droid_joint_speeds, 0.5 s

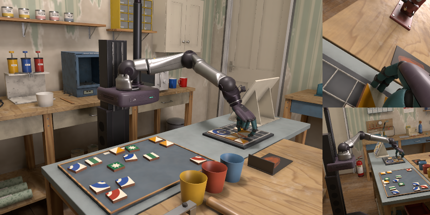R joints -56 79 -72 77 -85 -48 157, 671 229 916, -9 13 -99, 100 -1 -10, 43, tips 15 17 124, 24 75 125, 6 75 125, -10 43 56, -22 42 51. Torso joints 739. Base. Camera 1239 -850 1311, -71 66 -24, 68 73 3

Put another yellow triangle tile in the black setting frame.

[0.00, 0.00, 0.01, -0.01, 0.00, 0.01, 0.00, 0.71, 0.000, 0.000, 0.000, 0.000, 0.000, 0.000, 0.000, 0.000, 0.000, 0.000, 0.000, 0.000, 0.000, 0.000, 0.000, 0.000, 0.000, 0.000, 0.000]
